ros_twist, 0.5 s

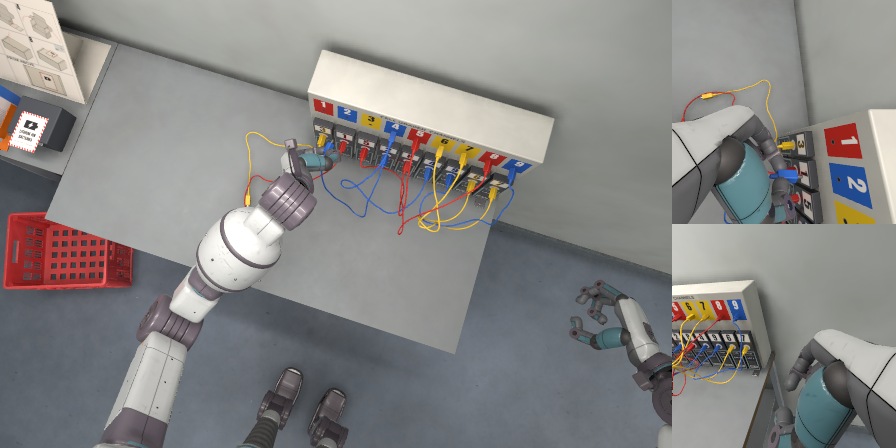R 652 -403 263, -9 59 -80, 100 5 -7, 13, tips 24 35 133, 26 82 135, 9 55 93. L 750 218 249, 73 -43 -53, 6 -73 68, 0, tips 23 -43 132, 27 -70 136, 9 -56 79. Base. Camera 463 57 1286, 14 7 -99, 43 -90 -1

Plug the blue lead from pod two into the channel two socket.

right_twist: {linear: {x: 0.000, y: 0.000, z: 0.000}, angular: {x: 0.00, y: 0.00, z: 0.00}}
right_gripper: {position: 0.013}
right_thumb: {thumb_x: 0.000, thumb_y: 0.000, thumb_z: 0.000}
right_index: {index_x: 0.000, index_y: 0.000, index_z: 0.000}
right_middle: {middle_x: 0.000, middle_y: 0.000, middle_z: 0.000}
left_twist: {linear: {x: 0.083, y: -0.020, z: 0.002}, angular: {x: -0.05, y: 0.01, z: 0.03}}
left_gripper: {position: 0.000}
left_thumb: {thumb_x: 0.000, thumb_y: -0.002, thumb_z: 0.000}
left_index: {index_x: 0.000, index_y: 0.002, index_z: 0.000}
left_middle: {middle_x: 0.000, middle_y: 0.000, middle_z: 0.000}
cmd_vel: {linear: {x: 0.000, y: 0.000}, angular: {z: 0.000}}
